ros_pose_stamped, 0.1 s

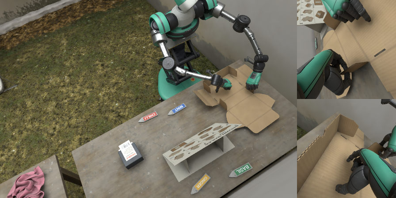R 586 9 796, 1 1 -100, 1 100 1, 50, tips 16 2 124, 15 90 125, 7 43 75, -10 40 66, -21 39 60. L 712 165 831, 35 23 -91, -20 96 17, 0, tips 18 -36 107, 19 -52 108, 6 -44 67, -10 -40 59, -21 -40 54. Base. Camera 1144 -727 2049, -52 15 -84, 46 88 -13
right_pose: {position: {x: 0.5860, y: 0.0088, z: 0.7963}, orientation: {x: 0.007, y: 1.000, z: 0.003, w: 0.004}}
right_gripper: {position: 0.0498}
right_thumb: {thumb_x: 0.0162, thumb_y: 0.0019, thumb_z: 0.1240}
right_index: {index_x: 0.0147, index_y: 0.0901, index_z: 0.1252}
right_middle: {middle_x: 0.0066, middle_y: 0.0432, middle_z: 0.0746}
right_ring: {ring_x: -0.0103, ring_y: 0.0398, ring_z: 0.0659}
right_little: {little_x: -0.0215, little_y: 0.0389, little_z: 0.0597}
left_pose: {position: {x: 0.7116, y: 0.1655, z: 0.8313}, orientation: {x: -0.083, y: 0.973, z: 0.104, w: 0.190}}
left_gripper: {position: 0.0000}
left_thumb: {thumb_x: 0.0181, thumb_y: -0.0362, thumb_z: 0.1066}
left_index: {index_x: 0.0193, index_y: -0.0517, index_z: 0.1082}
left_middle: {middle_x: 0.0064, middle_y: -0.0440, middle_z: 0.0667}
left_ring: {ring_x: -0.0095, ring_y: -0.0405, ring_z: 0.0591}
left_little: {little_x: -0.0212, little_y: -0.0397, little_z: 0.0535}
base: {forward: 0.0000, left: 0.0000, turn_left: 0.000}

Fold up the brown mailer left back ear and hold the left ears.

right_pose: {position: {x: 0.5856, y: 0.0019, z: 0.7758}, orientation: {x: 0.008, y: 1.000, z: -0.010, w: -0.001}}
right_gripper: {position: 0.0337}
right_thumb: {thumb_x: 0.0160, thumb_y: 0.0129, thumb_z: 0.1250}
right_index: {index_x: 0.0166, index_y: 0.0683, index_z: 0.1251}
right_middle: {middle_x: 0.0066, middle_y: 0.0432, middle_z: 0.0747}
right_ring: {ring_x: -0.0104, ring_y: 0.0398, ring_z: 0.0660}
right_little: {little_x: -0.0211, little_y: 0.0389, little_z: 0.0593}
left_pose: {position: {x: 0.6970, y: 0.1653, z: 0.8378}, orientation: {x: -0.085, y: 0.973, z: 0.107, w: 0.185}}
left_thumb: {thumb_x: 0.0200, thumb_y: -0.0558, thumb_z: 0.0939}
left_index: {index_x: 0.0232, index_y: -0.0327, index_z: 0.0937}
left_middle: {middle_x: 0.0064, middle_y: -0.0439, middle_z: 0.0642}
left_ring: {ring_x: -0.0101, ring_y: -0.0416, ring_z: 0.0570}
left_little: {little_x: -0.0211, little_y: -0.0405, little_z: 0.0526}
base: {forward: -0.0001, left: 0.0001, turn_left: 0.000}
